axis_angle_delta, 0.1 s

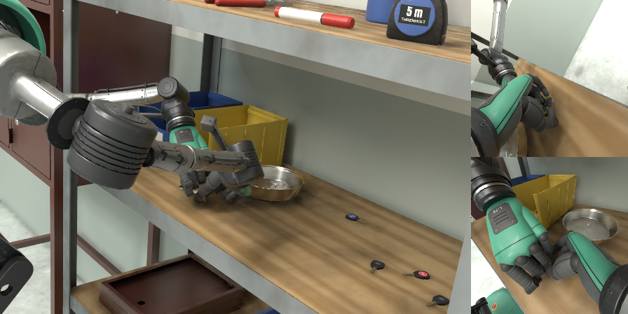R 448 -250 16, -23 63 -74, 93 36 1, 5, tips 17 32 124, 16 59 124, 7 45 63, -11 43 56, -22 42 51. L 420 -236 18, 15 -18 -97, 46 88 -9, 16, tips 17 -25 106, 17 -68 108, 6 -44 74, -10 -40 66, -21 -39 59. Camera -277 -1166 493, 63 71 -32, 77 -63 9

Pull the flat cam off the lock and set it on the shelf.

right position: 0.0 0.0 -0.5; rotation: -0.63 0.77 0.07 0.4; gripper: 0.0; thumb: -0.1 1.7 -0.5; index: 0.2 -1.3 -0.5; middle: 0.0 0.0 0.0; ring: 0.0 0.0 0.0; little: 0.0 0.0 0.0
left position: 0.2 0.0 -0.2; rotation: 0.95 -0.28 -0.12 0.2; thumb: 0.0 0.0 0.0; index: 0.0 0.0 -0.1; middle: 0.0 0.0 0.0; ring: 0.0 0.0 0.0; little: 0.0 0.1 0.0
